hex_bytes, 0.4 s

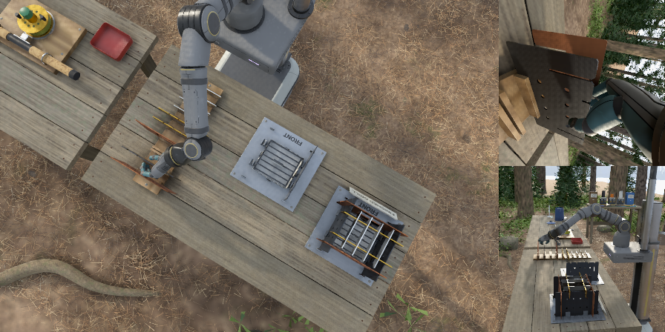R -310 1003 157, -66 64 39, -51 0 -86, 16, tips 13 25 104, 18 53 106, 3 53 105. Base. Camera 1919, 0 99 14, 100 0 0

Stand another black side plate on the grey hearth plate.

83D8128067F180C813F277FD83C8018007B48008007C1800800800800
